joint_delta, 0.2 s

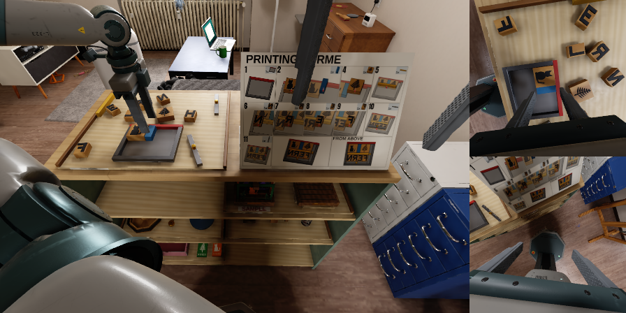R joints 127 11 -75 106 -49 98 -77, 359 42 333, 0 0 -100, 0 -100 0, 128. L joints 12 108 -17 116 -76 77 -36, 404 562 64, 1 -2 -100, 83 56 0, 62. Torso joints 626. Base. Camera 120 48 470, 56 38 -73, 56 -83 0

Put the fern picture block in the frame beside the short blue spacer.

R499499500499499500499500 L382496635437511530533506 B500500500
